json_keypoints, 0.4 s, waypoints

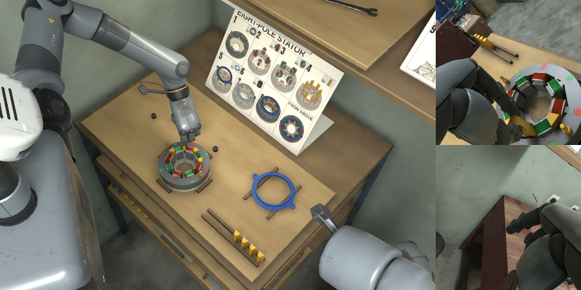R 554 -243 495, 0 0 -100, 100 0 0, 71, tips 17 -13 122, 29 105 124, 6 44 75, -13 40 67. L 387 386 110, 1 0 -100, -14 99 0, 1, tips 16 -32 124, 24 -54 125, 6 -45 64, -14 -43 56. Base. Camera 241 -393 1200, 17 55 -82, 95 -31 -1
{"right": {"points": [554.5, -243.0, 614.6, 508.9, -243.0, 494.6, 599.9, -242.9, 494.6], "thumb": [16.8, -13.0, 121.8], "index": [29.0, 104.9, 123.5], "middle": [5.6, 44.1, 75.4], "ring": [-13.1, 39.8, 67.3]}, "left": {"points": [386.3, 386.6, 229.5, 385.4, 396.6, 109.5, 388.3, 375.8, 109.6], "thumb": [16.4, -31.9, 123.6], "index": [24.1, -54.1, 125.0], "middle": [5.6, -44.7, 63.7], "ring": [-13.6, -42.9, 56.3]}, "base": [0.0, 0.0, 0.000]}

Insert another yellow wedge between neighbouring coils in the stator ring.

{"right": {"points": [554.1, -243.4, 614.4, 508.5, -243.4, 494.5, 599.5, -243.4, 494.4], "thumb": [16.8, -12.7, 121.9], "index": [29.1, 105.9, 123.5], "middle": [5.6, 44.1, 75.3], "ring": [-13.1, 39.7, 67.6]}, "left": {"points": [388.0, 387.3, 209.4, 386.7, 397.5, 89.4, 389.1, 377.6, 89.4], "thumb": [20.7, -46.0, 119.5], "index": [23.2, -40.5, 119.9], "ring": [-13.4, -42.5, 56.6]}, "base": [-0.1, 0.1, 0.001]}
